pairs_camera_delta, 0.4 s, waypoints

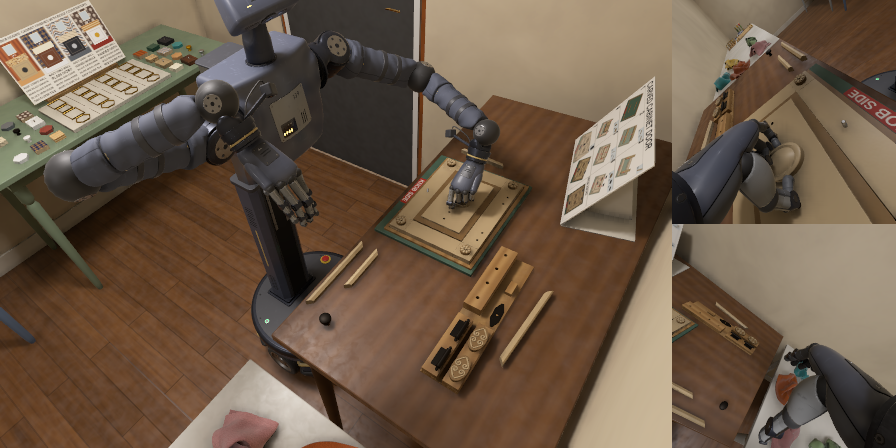R -89 -44 884, 11 68 72, 78 39 -49, 96, tips 15 -12 123, 21 106 124, 4 106 125, -13 107 122, -28 104 102. L 372 -67 1403, 12 67 73, 61 -63 48, 26, tips 16 -19 107, 16 -76 108, 6 -45 63, -10 -42 56, -22 -42 51. Base. Camera 1052, -11 -68 -72

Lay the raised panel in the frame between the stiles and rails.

R: position x=+0 y=+0 z=+0 thumb thumb_x=+0 thumb_y=+0 thumb_z=+0 | L: position x=+1 y=+5 z=+5 grip=-15 thumb thumb_x=+1 thumb_y=-14 thumb_z=-5 index index_x=+2 index_y=+15 index_z=-5 middle middle_x=+0 middle_y=+0 middle_z=+0 ring ring_x=+0 ring_y=+0 ring_z=+0 little little_x=+1 little_y=+1 little_z=+1
